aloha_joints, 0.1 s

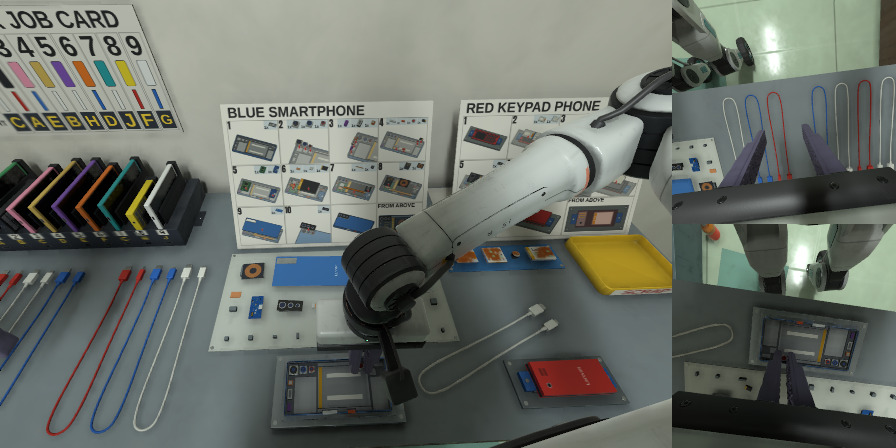R joints 92 32 -111 131 -103 73 -67, 296 -101 37, 1 1 -100, 23 97 1, 9. L joints 118 73 -114 113 98 -89 26, 396 365 165, 0 0 -100, 20 98 0, 60. Torso joints 360. Base. Camera 147 -21 526, 66 -18 -73, -26 -97 0
[2.061, 1.280, -1.997, 1.968, 1.717, -1.562, 0.459, 0.47, 1.611, 0.558, -1.945, 2.279, -1.794, 1.273, -1.163, 0.07, 0.360, 0.000, 0.000, 0.000]

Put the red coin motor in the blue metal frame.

[2.061, 1.279, -1.997, 1.968, 1.716, -1.563, 0.459, 0.47, 1.603, 0.609, -1.973, 2.313, -1.819, 1.267, -1.189, 0.06, 0.360, 0.000, 0.000, 0.000]
